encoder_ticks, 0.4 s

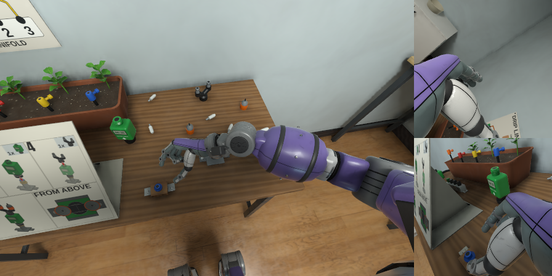R joints 48 40 -57 110 71 -35 26, 363 44 85, -39 66 -64, 86 51 0, 33, tips 15 14 125, 15 80 125, 6 44 75, -10 40 66. L joints 56 130 18 136 -107 99 3, 352 397 668, 95 30 -11, 32 -93 20, 96, tips 15 12 123, 21 -106 124, 4 -106 125, -13 -107 122. Torso joints 433. Base. Head -13 58. Camera 153 -15 561, 52 -12 -85, -22 -97 0
2599,2501,1398,3304,2859,1648,2346,33,15,14,125,15,80,125,6,44,75,-10,40,66,2682,3528,2254,3595,836,3176,2085,96,15,12,123,21,-106,124,4,-106,125,-13,-107,122,433,0,0,2048,1901,2707

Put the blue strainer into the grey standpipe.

2594,2487,1393,3292,2847,1652,2346,25,15,20,125,15,75,125,6,44,75,-10,40,66,2683,3528,2253,3595,835,3176,2085,96,15,12,123,21,-106,124,4,-106,125,-13,-107,122,433,0,0,2048,1901,2707
